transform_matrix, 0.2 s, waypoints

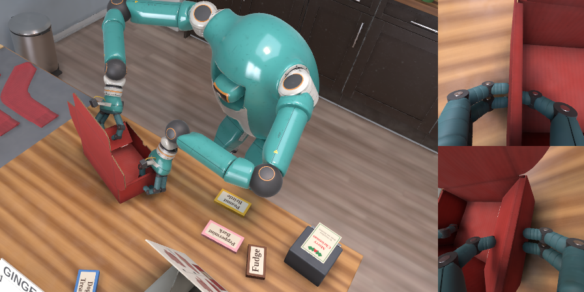R 554 -127 44, 45 47 -76, 24 -88 -40, 39, tips 0 -31 130, 12 25 130, -12 25 130. L 549 100 14, 44 -5 -90, -3 -100 4, 4, tips 0 12 128, 12 -10 129, -12 -10 129. Base. Camera 1001 817 1128, -50 -48 -72, -77 63 12
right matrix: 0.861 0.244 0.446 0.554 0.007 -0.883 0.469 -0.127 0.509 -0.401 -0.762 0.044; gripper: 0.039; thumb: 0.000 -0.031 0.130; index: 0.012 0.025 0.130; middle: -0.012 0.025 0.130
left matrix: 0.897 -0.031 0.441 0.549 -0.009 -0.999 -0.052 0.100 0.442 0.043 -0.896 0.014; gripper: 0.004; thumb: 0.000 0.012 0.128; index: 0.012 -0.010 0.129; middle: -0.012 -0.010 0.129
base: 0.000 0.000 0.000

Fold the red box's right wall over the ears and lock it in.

right matrix: 0.801 0.342 0.491 0.552 0.006 -0.825 0.565 -0.125 0.598 -0.450 -0.663 0.040; gripper: 0.024; thumb: 0.000 -0.029 0.130; index: 0.012 0.023 0.130; middle: -0.012 0.023 0.130
left matrix: 0.901 -0.030 0.432 0.548 -0.008 -0.999 -0.052 0.101 0.433 0.043 -0.900 0.005; gripper: 0.000; thumb: 0.000 0.000 0.120; index: 0.012 0.001 0.124; middle: -0.012 0.000 0.124
